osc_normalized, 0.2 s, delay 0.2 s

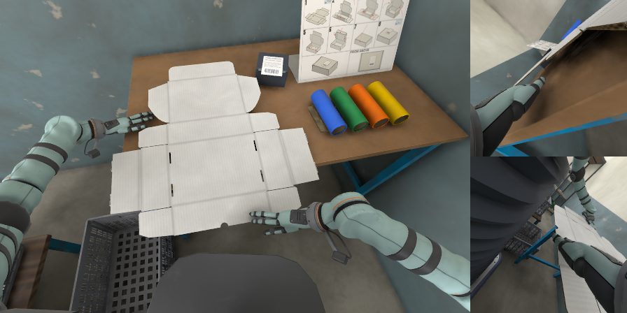R 269 -121 762, 1 6 -100, 21 98 6, 25, tips 47 87 62, 22 120 81, 4 129 85. L 579 367 768, 25 -28 -93, -62 69 -37, 24, tips 46 -87 62, 22 -119 84, 4 -129 86. Base. Head 2 50. Camera 142 4 1335, 53 2 -85, 3 -100 0

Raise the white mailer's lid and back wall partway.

[0.001, 0.006, 0.019, 0.000, 0.000, 0.000, 0.39, 0.000, 0.000, 0.000, 0.000, 0.000, 0.000, 0.001, 0.006, -0.003, 0.123, -0.209, 0.006, 0.001, -0.010, -0.012, 0.40, 0.000, 0.000, 0.000, 0.000, 0.000, 0.000, 0.000, 0.000, 0.000, 0.000, 0.000, 0.000, 0.000, 0.000]
